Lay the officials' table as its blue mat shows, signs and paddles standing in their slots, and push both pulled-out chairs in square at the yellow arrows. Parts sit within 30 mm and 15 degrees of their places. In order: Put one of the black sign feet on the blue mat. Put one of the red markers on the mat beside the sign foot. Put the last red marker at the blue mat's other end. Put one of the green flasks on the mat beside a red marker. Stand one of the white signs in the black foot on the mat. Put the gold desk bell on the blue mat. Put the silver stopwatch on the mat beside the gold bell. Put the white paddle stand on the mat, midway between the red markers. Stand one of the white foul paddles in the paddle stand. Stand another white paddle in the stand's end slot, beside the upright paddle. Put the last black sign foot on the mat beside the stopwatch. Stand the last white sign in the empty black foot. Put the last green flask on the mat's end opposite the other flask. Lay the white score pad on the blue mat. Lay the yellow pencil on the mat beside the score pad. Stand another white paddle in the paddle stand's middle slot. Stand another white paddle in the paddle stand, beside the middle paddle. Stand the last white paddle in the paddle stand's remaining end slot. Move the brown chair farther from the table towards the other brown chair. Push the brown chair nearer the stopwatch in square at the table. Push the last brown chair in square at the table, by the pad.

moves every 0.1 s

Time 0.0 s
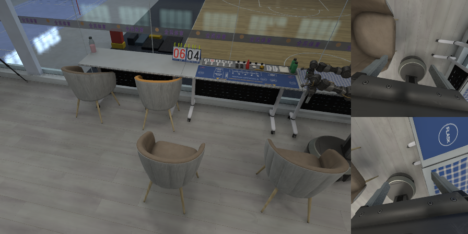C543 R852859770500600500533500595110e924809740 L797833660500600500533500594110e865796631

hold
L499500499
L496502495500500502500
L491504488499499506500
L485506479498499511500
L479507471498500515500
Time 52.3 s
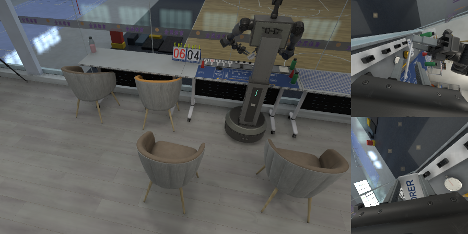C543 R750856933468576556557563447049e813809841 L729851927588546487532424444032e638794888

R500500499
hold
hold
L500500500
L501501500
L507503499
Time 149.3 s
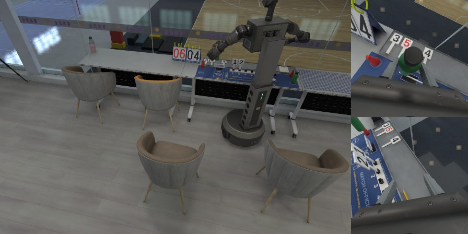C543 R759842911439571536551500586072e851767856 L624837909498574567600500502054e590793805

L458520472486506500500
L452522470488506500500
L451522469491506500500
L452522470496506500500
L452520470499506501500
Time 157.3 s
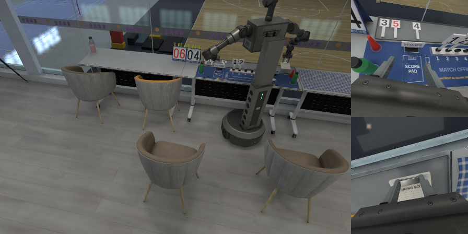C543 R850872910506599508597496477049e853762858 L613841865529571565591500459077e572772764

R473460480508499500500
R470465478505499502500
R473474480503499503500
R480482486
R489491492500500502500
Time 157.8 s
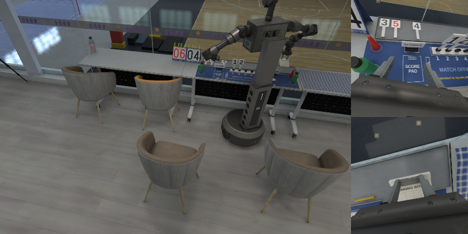C543 R838856901505598518598499478049e862744853 L613841865529571565591500459077e572772764

R495496496 L500500500
hold
hold
hold
hold
B499500501
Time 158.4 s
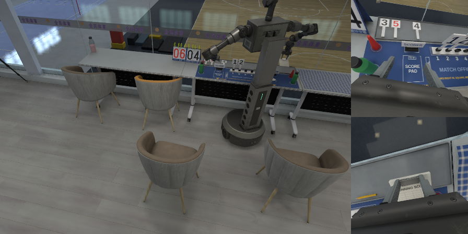C543 R837855900504598517597500478049e862743853 L613841865529571565591500459077e572772764

B494500509
B484500524
R499499499 B472499541
L500499495 B462498555
R499497496 L500498494 B455497565
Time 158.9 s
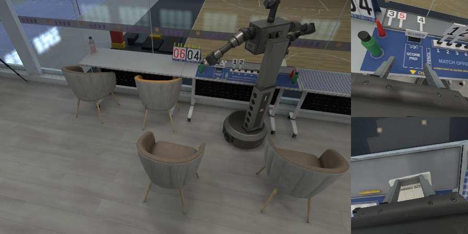C543 R825856903502598518600500491049e858744858 L608842839520571568596500471077e579772739

R500498498 L500499496 B450497570
R500500500500499500500 L500499499 B449497571
B453497566
B458498560
B466498547
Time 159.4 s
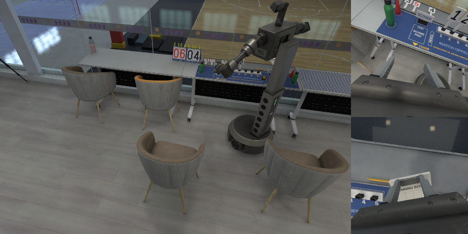C543 R805855902498598518599500515049e846744867 L609841788504571571600500494077e605772683

B477499532
R500500502 L499501503 B489499516
R500501502 B500500510
R500501502499501500500 L499501505 B510500520
R498500502 B518500539
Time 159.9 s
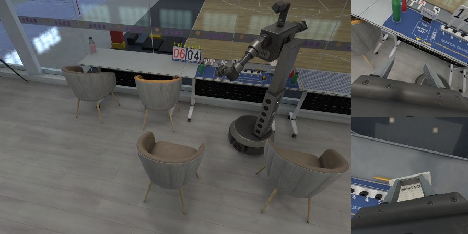C543 R794856906496598518597500522049e840743872 L608841778498571571600501502077e614772670

R497499501 L498502500 B525501554
B529501566
R497499500 B531502571
L499500499 B531502570
R500499500500499500500 B530502565
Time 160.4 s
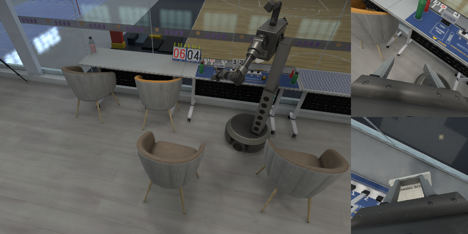C543 R744856925492598516590500545049e798744902 L593842756482571568597500526077e625772654

B525501553
B518501539
R502499498 L501499500 B510500522
R504499498
hold
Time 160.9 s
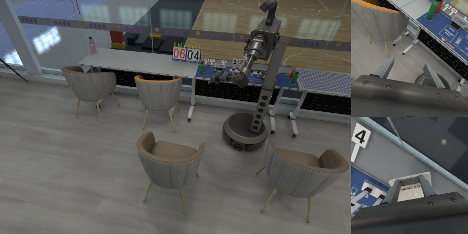C543 R721856929491598515584499554049e774744914 L589842747475571566594500535077e632772646

hold
L500500501
hold
R499499500
R500499500500501500500
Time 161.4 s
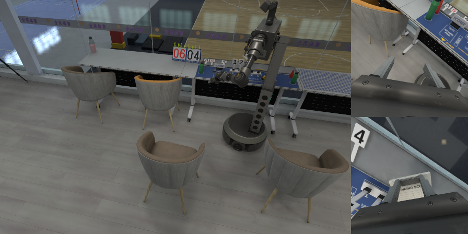C543 R723856930491598515584500554049e774743914 L589842747475571566594500535077e631772647

hold
hold
hold
hold
R493494500502501503500
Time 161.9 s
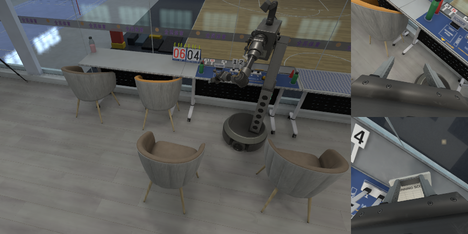C543 R723856930490598515585500553049e774743914 L589841747475571566594500535077e631772647

R486488501506502507500
R478482502509504511500
R472479503511505514500
R468476503512506515500
R466476503513507515500
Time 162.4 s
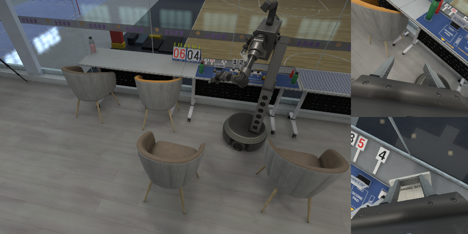C543 R710846931473590533588509547049e775738915 L589841747475571566594500535077e631772647

R464477504514508515500
R462479504513509514500
R458481505513510513500
R454483505512511511500
R448491504510513508500
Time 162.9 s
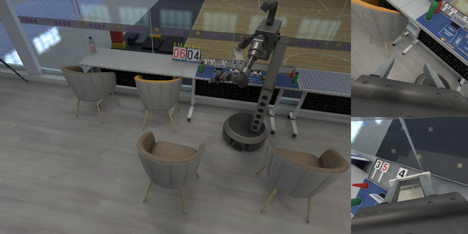C543 R690837934463573557592519535049e776751911 L589841747475571566594500535077e631772647

R443500502506515505500
R441510495500514502500
R443515488495513499500
R447517476491512498500
R452515466489511498500
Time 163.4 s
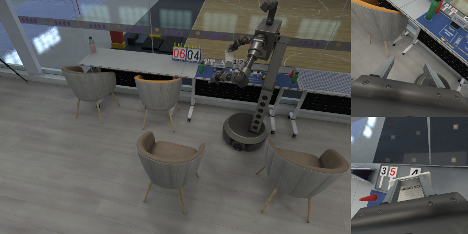C543 R666842930475575562597520514049e756786898 L589842747475571566594500535077e631772647

R458513456487509499500
R462512452486508499500
R466516449485507499500
R468520450483507497500
R471526454482506496500
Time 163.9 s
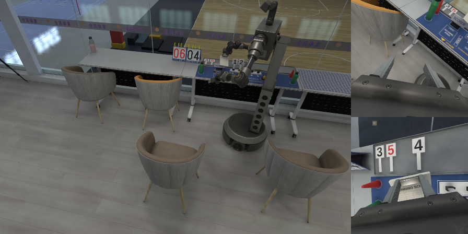C543 R646851905487590542598517494049e731808872 L589841747475571566594500535077e631772647

R473530459481505495500
R476534463480505495500
R478538467480505495500
R480545471481506495500
R482549475483505496500
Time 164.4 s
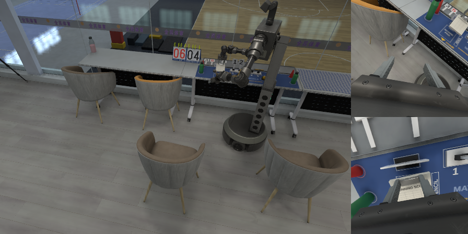C543 R636868890497599514598506483049e709811855 L589842747475571566594500535077e631772647

R487550481486504497500
R492546488491502498500
R497533495495501499500
R499521498498501500523
R500510500
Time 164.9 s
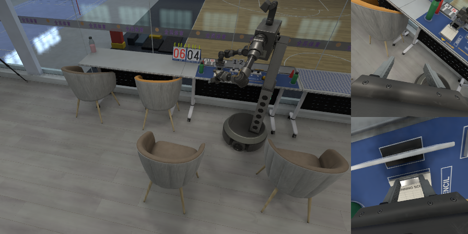C543 R632887884501600500598499478049e698806856 L589842747475571566594500535077e631772647

R500505500500500501500
hold
hold
hold
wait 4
R501500501
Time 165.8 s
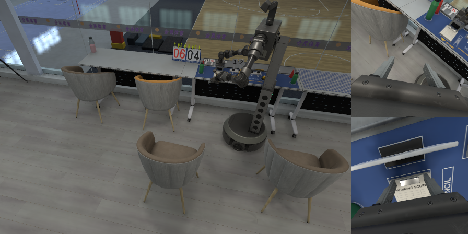C543 R632889884500600500598500478072e698806856 L589842747475571566594500535077e631772647

hold
hold
hold
R503488502502499500500
R506475504504498499500
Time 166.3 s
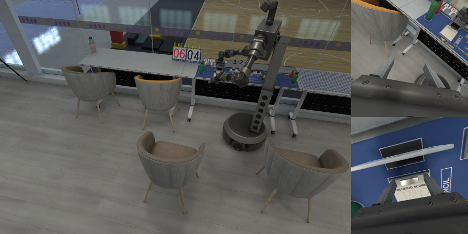C543 R632886885500600501598500479072e699807856 L589842747475571566594500535077e631772647

R514462510508495499500
R521456516512492499460
R528458521515489499460
R530463522516488499460
R531470522516488499500
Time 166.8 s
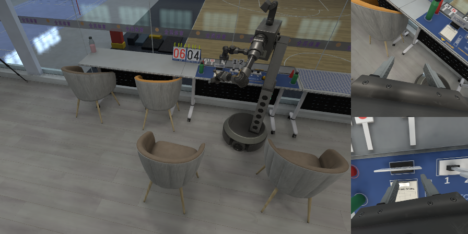C543 R643867893499597523600502495051e715811857 L589841747475571566594500535077e631772647

R532472523516487499460
R534475522515487500460
R537477523514486501468
R540480521513485502500
R543483522512483502500
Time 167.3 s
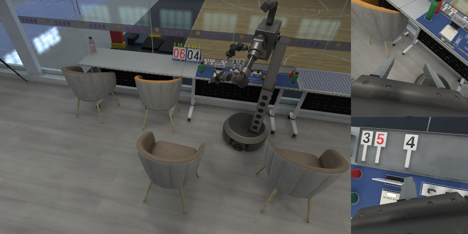C543 R659856902491590543599502516000e739809869 L589842747475571566594500535077e631772647

R548487520509482501500e563477526
R551491517505481501500e564473520
R554496512501481500500e564472512
R556501508499481499500e563465510
R557505502497481497500e559460511
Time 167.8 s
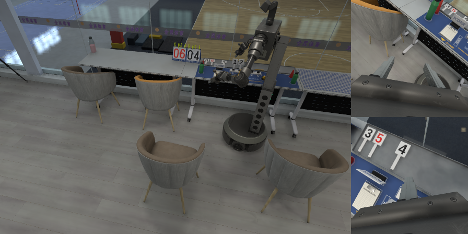C543 R687853910475586543587501549000e771795879 L589841747475571566594500535077e631772647

R557508498496481496500
R556510494494481496500
R556511491494482495500
R555512489493482494500
R554513488493482493500
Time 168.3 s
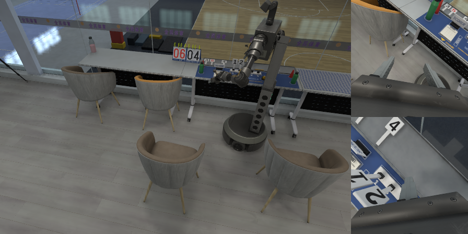C543 R714858906471592526568501574000e794773883 L589841747475571566594500535077e631772647

R553515489493483492500
R552516489493484490500
R551516490493485489500
R549516490493485488500
R549517491494485487500
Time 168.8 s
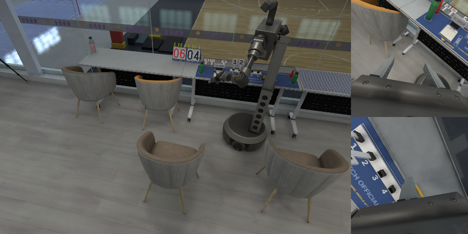C543 R739865901483598508545501589000e801759887 L589841747475571566594500535077e631772647

R548517491495485487500
R548516492495486486500
R546516493496487486500
R538513495497489488500
R528510496498491491500
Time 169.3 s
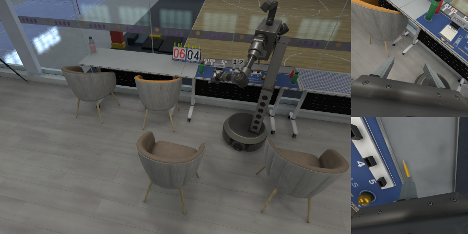C543 R758872897501600500526500596000e800756890 L589841747475571566594500535077e631772647

R516505498499495495500
R508503499499498497500
hold
hold
hold
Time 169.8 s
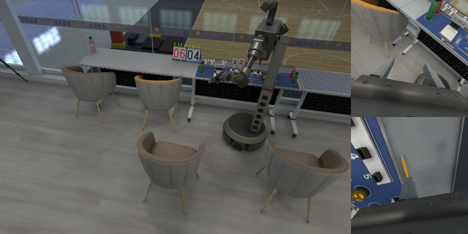C543 R763874897507600498522500598000e799757891 L589841747475571566594500535077e631772647

R501505498501500497500
R501512496501500494500
R501521494501500490500
R501527494500500489500
R500527495500500492500
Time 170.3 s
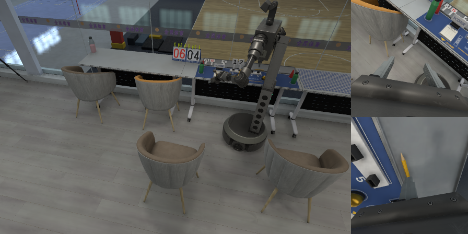C543 R763881895517598499522497598000e794767889 L589841747475571566594500535077e631772647

R500523498500500496500
R500516499
R500511500
hold
R500502501
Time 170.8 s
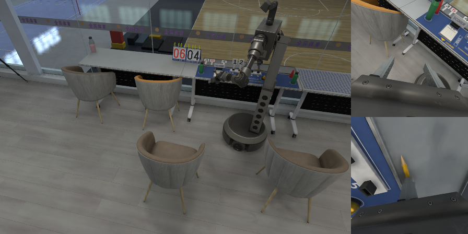C543 R763888894521598499522496598000e791774886 L589841747475571566594500535077e631772647

R501502503
R501502507
R502502510
R502502510
R502502507
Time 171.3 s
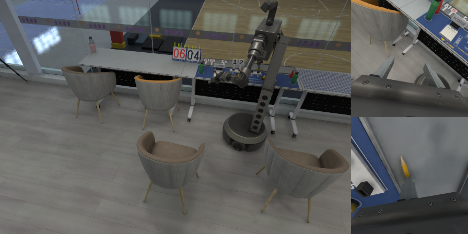C543 R764888897521598499521496598000e791774887 L589842747475571566594500535077e631772647

R501501504
R501495502
R500486501500500501522
R499474500500500505500
R496467498500500509500
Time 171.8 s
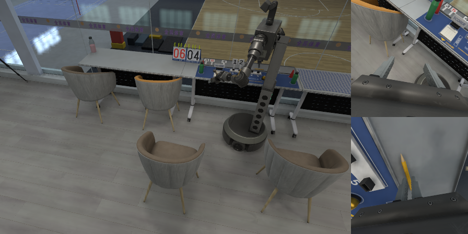C543 R764884898518598499522497598010e793769889 L589841747475571566594500535077e631772647

R496470497500500510500
R496478497499500508500
R497488499499500505500
R498494500500500503500
hold
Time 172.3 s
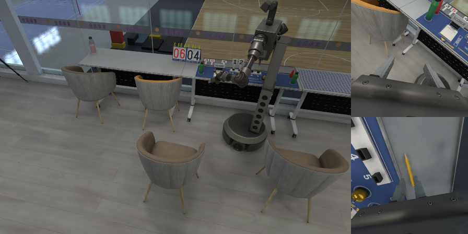C543 R762874897507600499522500598022e798757891 L589841747475571566594500535077e631772647

hold
R501500500
hold
hold
R502504500499500495500
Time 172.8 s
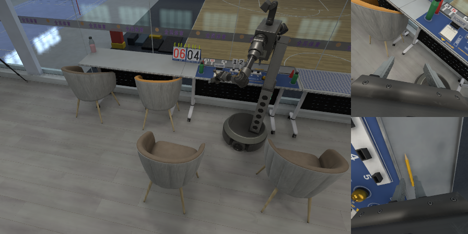C543 R762874897507600499522500598022e798757891 L589841747475571566594500535077e631772647

R504509500498500491500
R504524501497500490500
R505537501497500491500
R502540499
R501532499500499497500
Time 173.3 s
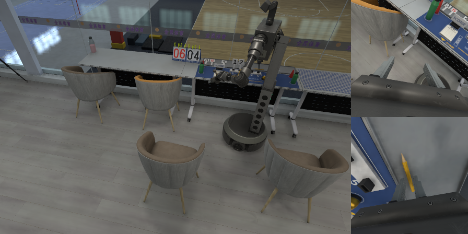C543 R764886897520598495522501598022e791771889 L589842747475571566594500535077e631772647

R500517499
R500507499
hold
hold
hold
R500499500500500500478
